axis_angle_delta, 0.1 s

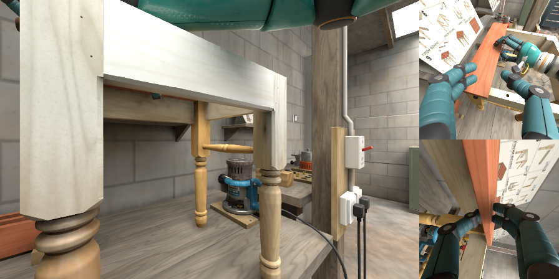R 647 117 1160, 98 8 -18, 17 13 98, 12, tips 0 -17 146, 12 13 146, -12 11 146. L 538 276 1239, 64 -61 -47, -69 -73 0, 40, tips 0 29 145, 12 -29 147, -12 -28 146. Base. Head -4 0. Camera 188 -6 1007, 100 -6 0, -6 -100 0

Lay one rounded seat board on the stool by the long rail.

right position: 0.0 0.0 0.1; rotation: -0.82 0.57 0.04 0.5; gripper: 1.7; thumb: 0.0 -0.2 -0.1; index: 0.0 0.3 0.0; middle: 0.0 0.4 0.0
left position: 0.0 0.0 0.0; gripper: 4.0; thumb: 0.0 0.0 0.0; index: 0.0 0.0 0.0; middle: 0.0 0.0 0.0
head: 0.1 0.0
